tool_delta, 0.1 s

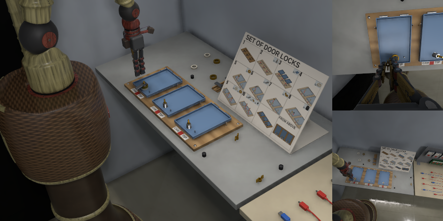R -225 1035 1659, -1 100 1, 51 1 -86, 11. Base. Camera 1959, -6 61 79, 99 10 0

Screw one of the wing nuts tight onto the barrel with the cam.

R503527513499500499489 B500500500
